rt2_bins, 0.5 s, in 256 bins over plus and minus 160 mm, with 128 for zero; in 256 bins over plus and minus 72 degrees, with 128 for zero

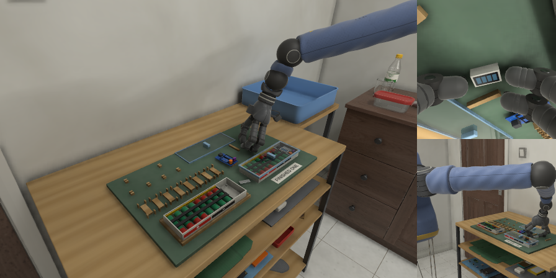R 771 -363 21, 14 38 -91, -80 59 13, 36, tips 0 -31 159, 15 29 160, -15 26 160. Base. Camera 288 308 520, 61 -61 -50, -70 -71 1

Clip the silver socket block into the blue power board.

0 128 128 141 128 128 128 200 128 130 128 128 128 128 128 128 128 128 128 128
